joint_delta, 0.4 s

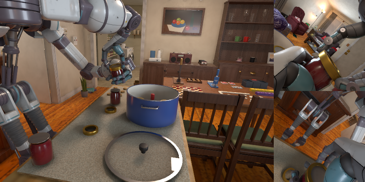R joints 104 33 -89 98 123 -86 -110, 596 -1 291, 15 23 -96, -97 22 -10, 62, tips 21 15 153, 34 98 154, 9 98 155. L joints 40 29 -28 102 102 -64 19, 585 -19 217, -56 -78 -29, -81 58 1, 29, tips 21 -27 153, 34 -85 154, 9 -69 154. Torso joints 530. Base. Camera 838 -847 442, -13 94 -32, 99 15 4

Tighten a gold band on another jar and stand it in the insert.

R467607508589494777847485t502534494i498483498m500484496 L466505513536454569525485t501492499i500501500m500504498 B500500500
